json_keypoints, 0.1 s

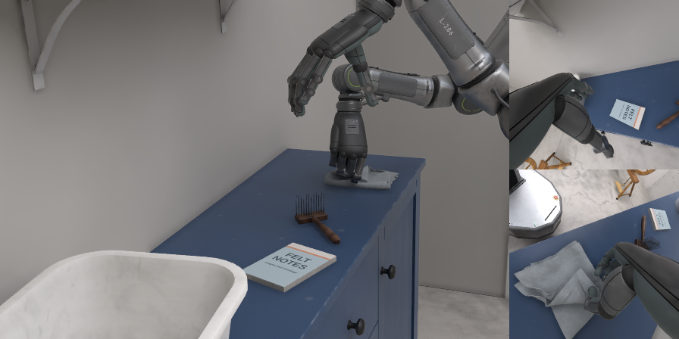R 542 -434 27, 3 -38 -92, 16 91 -37, 13, tips 20 34 128, 20 78 130, 7 52 89, -12 48 79, -26 46 71. L 709 26 330, 0 0 -100, -100 0 0, 114, tips 18 13 147, 25 -124 148, 5 -124 149, -15 -125 145, -33 -123 122. Camera 1033 1193 608, -14 -94 -31, -98 17 -6
{"right": {"points": [537.6, -387.9, 138.2, 539.0, -449.2, 33.7, 544.4, -418.6, 21.2], "thumb": [20.4, 33.8, 128.3], "index": [20.4, 78.1, 130.1], "middle": [7.3, 52.1, 88.7], "ring": [-11.7, 47.5, 78.6], "little": [-25.5, 46.3, 70.5]}, "left": {"points": [708.8, 26.0, 449.8, 641.5, 26.3, 330.0, 775.7, 26.2, 329.7], "thumb": [17.9, 12.6, 147.0], "index": [25.1, -124.1, 148.4], "middle": [4.8, -124.5, 149.1], "ring": [-14.9, -125.3, 144.6], "little": [-33.4, -123.0, 122.4]}}

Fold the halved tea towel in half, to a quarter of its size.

{"right": {"points": [536.6, -388.4, 128.5, 538.6, -450.1, 24.2, 544.1, -419.4, 11.6], "thumb": [20.4, 33.9, 128.3], "index": [20.1, 78.1, 130.0], "middle": [6.9, 52.3, 87.9], "ring": [-11.8, 47.6, 78.7], "little": [-25.0, 46.3, 70.5]}, "left": {"points": [708.8, 26.2, 449.7, 641.5, 26.4, 329.8, 775.7, 26.4, 329.6]}}
